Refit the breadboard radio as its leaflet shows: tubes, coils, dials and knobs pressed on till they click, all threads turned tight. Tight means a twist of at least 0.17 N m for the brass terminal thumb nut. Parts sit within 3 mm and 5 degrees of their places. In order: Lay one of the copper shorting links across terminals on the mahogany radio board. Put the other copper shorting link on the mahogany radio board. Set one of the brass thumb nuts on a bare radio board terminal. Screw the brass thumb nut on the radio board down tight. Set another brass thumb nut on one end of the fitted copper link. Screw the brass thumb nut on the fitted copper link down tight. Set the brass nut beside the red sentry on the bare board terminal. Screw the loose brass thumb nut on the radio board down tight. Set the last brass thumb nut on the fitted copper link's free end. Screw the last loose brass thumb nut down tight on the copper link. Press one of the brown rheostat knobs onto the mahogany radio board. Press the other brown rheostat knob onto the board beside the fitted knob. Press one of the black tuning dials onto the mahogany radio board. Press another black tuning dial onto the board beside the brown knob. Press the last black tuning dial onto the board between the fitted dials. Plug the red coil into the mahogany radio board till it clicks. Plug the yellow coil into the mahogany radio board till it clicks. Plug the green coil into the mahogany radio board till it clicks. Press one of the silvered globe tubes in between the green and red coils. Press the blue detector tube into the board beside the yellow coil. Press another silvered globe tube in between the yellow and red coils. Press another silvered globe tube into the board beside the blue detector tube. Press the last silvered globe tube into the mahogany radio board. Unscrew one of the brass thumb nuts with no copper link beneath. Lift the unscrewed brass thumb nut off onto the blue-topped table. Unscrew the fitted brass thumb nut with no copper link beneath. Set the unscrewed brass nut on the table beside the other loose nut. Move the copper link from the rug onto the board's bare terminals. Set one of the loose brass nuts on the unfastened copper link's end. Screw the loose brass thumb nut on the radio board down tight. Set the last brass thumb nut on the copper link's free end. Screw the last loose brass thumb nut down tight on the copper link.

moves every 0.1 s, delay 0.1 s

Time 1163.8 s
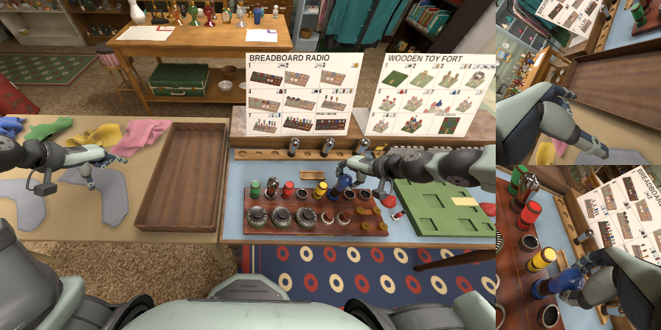C553 R578623331499600501450499587032t513516604i520562605m505561605r492536546e608525264 L407604321500600500449500414061t512511603i513411604m505464562r491466555e433510277

R501508500
R501507499
R501507499
R501506499
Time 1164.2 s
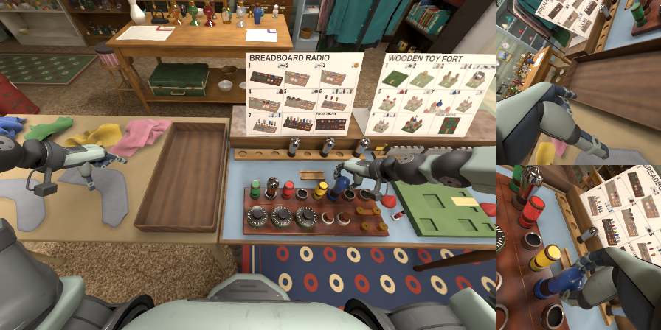C553 R577626331499600499450500587032t513516604i520562605m505561605r492536546e609527266 L407604321500600500449500414061t512511603i513411604m505464562r491466555e433510277

R501506499
R501504499
hold
hold
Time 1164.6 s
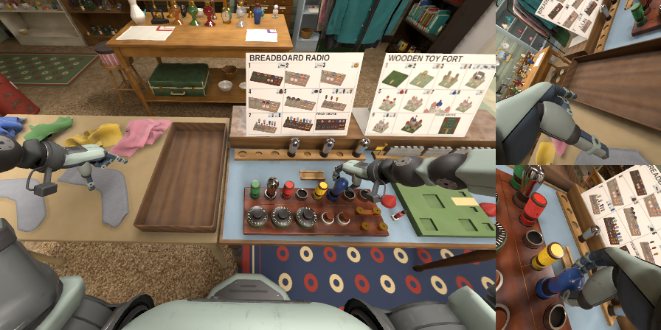C553 R577628331499600499450500587033t513516604i520562605m505561605r492536546e609528267 L407604321500600500449500414061t512511603i513411604m505464562r491466555e433510277

Rt503528491i498485497m500486495r500500501
Rt505541482i497478494m500480492
Rt505542480i497477493m500479491
Rt505542480i497476492m499478491
R502505498
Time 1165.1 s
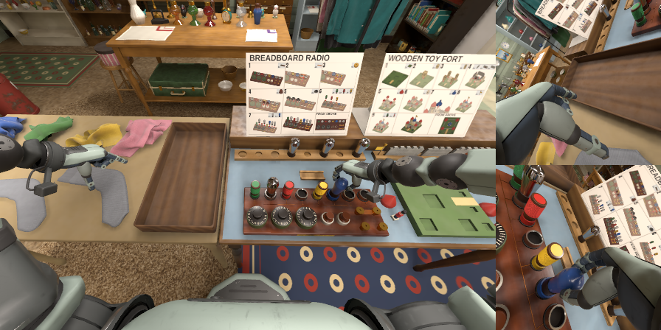C553 R577628331499600500450500587031t513518604i520562605m505560605r492536547e609528267 L407604321500600500449500414061t512511603i513411604m505464562r491466555e433510277

R502508498
R503511497
R503513497e501506505
R504513497
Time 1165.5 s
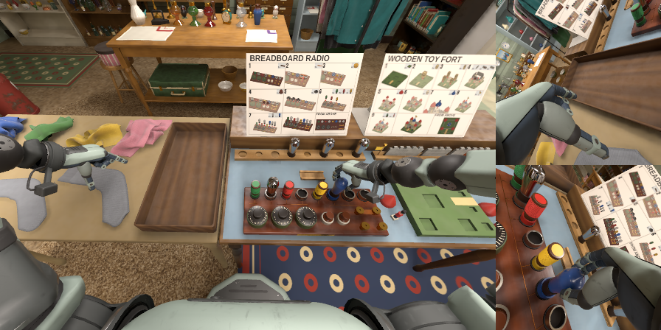C553 R578629331499600500450499587030t513517604i520562605m503559605r492536547e609528268 L407604321500600500449500414061t512511603i513411604m505464562r491466555e433511277

R503512497
hold
hold
R503505498t504539483i498479493m502481492r500500499
R502499499t504536485i498480494m502482492
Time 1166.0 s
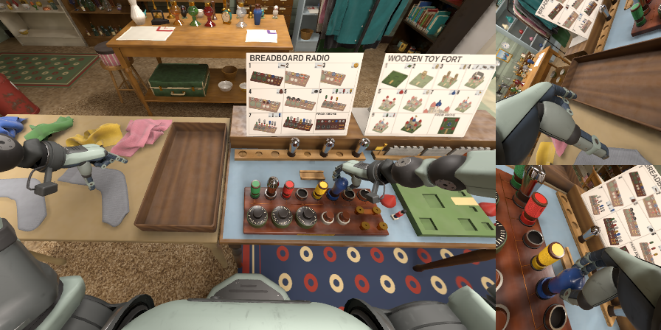C553 R578628331499600500450499587030t513517604i520562605m503559605r492536547e610528268 L407603321500600500449500414061t512511603i513411604m505464562r491466555e433511277

R501497500t503534487i498481495m501483493
R501496499t502533488i498482495m500484494
R501495499t502532489i498483496
R501496499t502531490
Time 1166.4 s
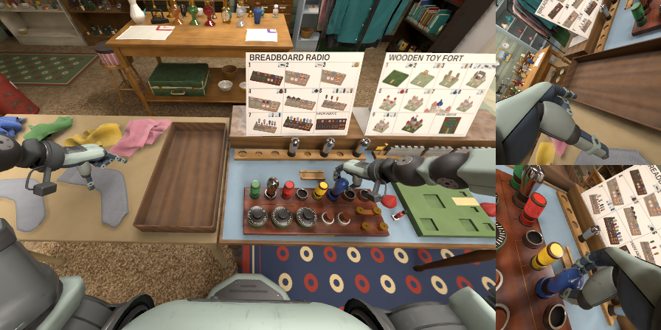C553 R578628331499600499450500587031t514517604i520562605m505560605r492536546e609527266 L407603321499600500449500414061t512511603i513411604m505464562r491466555e433510276

Rt502530490m500484494
Rt502529490
Rt501523494i498487497m500488496
R500498499t500508499i499496500m500496499
Rt500499500i500501500m500501500
R501499499
R501499499i500501500m500501500
